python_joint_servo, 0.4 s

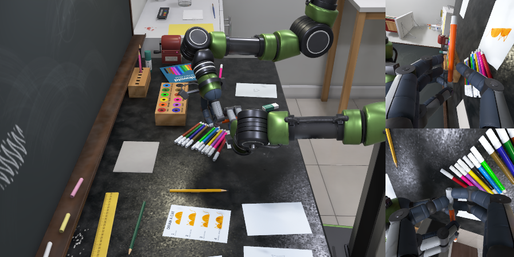R joints -21 8 90 53 -103 98, 417 28 91, -18 14 -97, 41 -89 -21, 3, tips 0 -9 128, 12 10 130, -12 11 130. L joints -2 -21 104 41 -74 -76, 376 10 105, 30 -94 -15, -11 12 -99, 21, tips 0 20 145, 12 -18 146, -12 -18 146. Torso joints 657. Base. Camera 326 1044 734, 13 -83 -54, -99 -14 -2
right.servo_j([-0.362, 0.138, 1.574, 0.925, -1.790, 1.710])
right.gripper.move(0.003)
right.move_thumb(0.000, -0.009, 0.128)
right.move_index(0.012, 0.010, 0.130)
right.move_middle(-0.012, 0.011, 0.130)
left.servo_j([-0.039, -0.369, 1.821, 0.723, -1.294, -1.331])
left.gripper.move(0.021)
left.move_thumb(0.000, 0.020, 0.145)
left.move_index(0.012, -0.018, 0.146)
left.move_middle(-0.012, -0.018, 0.146)
torso.move(0.657)
base.move(0.000, 0.000, 0.000)

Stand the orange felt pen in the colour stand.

right.gripper.move(0.000)
right.move_thumb(0.000, 0.002, 0.122)
right.move_index(0.012, -0.001, 0.124)
right.move_middle(-0.012, 0.000, 0.124)
left.servo_j([-0.029, -0.373, 1.824, 0.724, -1.300, -1.340])
left.move_index(0.012, -0.019, 0.147)
